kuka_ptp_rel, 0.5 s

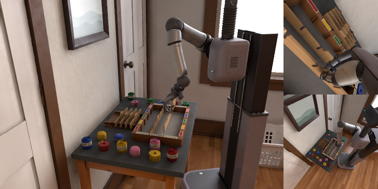R joints 124 -10 36 125 -101 -52 153, 342 -10 98, -18 -3 -98, 87 -48 -14, 1, tips 13 31 105, 17 43 102, 3 46 105, -11 47 103. Torso joints 765. Base. Camera 659 1192 679, -12 -92 -36, -99 14 -2

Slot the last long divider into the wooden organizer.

PTP_REL {A1 -4.60, A2 0.22, A3 -0.17, A4 -2.18, A5 -2.35, A6 -2.99, A7 0.73}
GRIP(0.0)
